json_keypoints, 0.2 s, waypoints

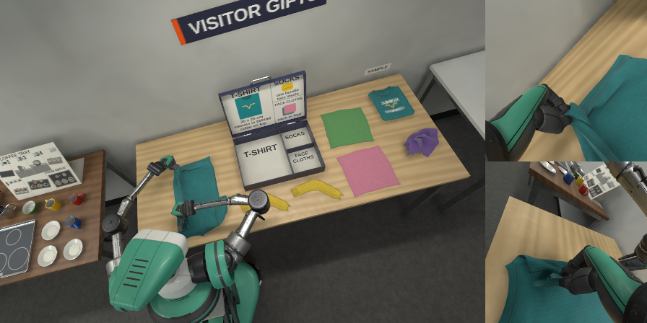R 395 -3 870, 0 0 -100, 51 86 0, 0, tips 13 37 125, 22 49 125, 4 51 126, -12 48 122, -28 49 109. L 721 23 857, 0 -1 -100, -97 24 0, 0, tips 14 -40 124, 21 -52 126, 4 -44 124, -13 -47 121, -27 -49 109. Base. Camera -146 -447 2270, 48 4 -87, -21 -97 -16
{"right": {"points": [395.0, -3.2, 989.7, 389.6, -11.6, 869.7, 399.9, 5.6, 869.7], "thumb": [13.1, 37.0, 125.3], "index": [21.7, 49.0, 125.2], "middle": [3.6, 50.7, 125.6], "ring": [-12.2, 47.7, 121.8], "little": [-28.0, 48.9, 108.7]}, "left": {"points": [720.7, 23.6, 976.6, 711.3, 25.1, 856.5, 730.7, 20.3, 856.6], "thumb": [13.9, -40.1, 123.9], "index": [21.0, -51.9, 126.1], "middle": [4.2, -43.7, 123.8], "ring": [-12.5, -47.0, 121.2], "little": [-27.2, -49.0, 109.3]}, "base": [0.0, 0.0, 0.000]}

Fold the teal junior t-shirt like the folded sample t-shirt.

{"right": {"points": [395.0, -15.6, 975.3, 389.7, -24.2, 855.3, 399.9, -7.0, 855.3], "thumb": [19.5, 73.2, 108.0], "index": [18.7, 29.9, 116.5], "middle": [4.7, 40.8, 120.4], "ring": [-12.1, 47.0, 121.5], "little": [-27.9, 49.4, 109.2]}, "left": {"points": [721.5, 13.8, 968.1, 712.2, 15.4, 848.0, 731.6, 10.3, 848.1], "thumb": [18.7, -69.5, 109.5], "index": [18.6, -32.1, 116.8], "middle": [4.9, -38.2, 120.8], "ring": [-12.5, -47.4, 121.2], "little": [-27.1, -49.7, 109.3]}, "base": [0.1, 0.0, 0.000]}
